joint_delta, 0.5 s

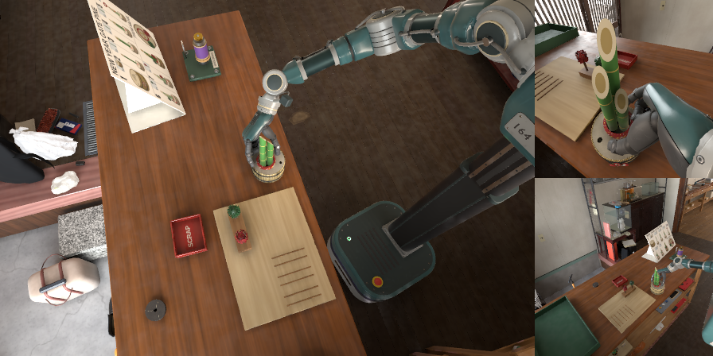R joints -11 49 1 74 106 -48 -28, 428 -382 77, 0 61 -79, 100 -3 -2, 47, tips 15 4 124, 15 89 125, 6 43 74, -9 40 66, -21 39 59. Torso joints 874. Base. Camera 655 35 968, -21 -36 -91, -88 48 1

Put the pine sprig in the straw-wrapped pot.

R496549533516502470486494t500504500i500495500m500500499r500500500l500500500
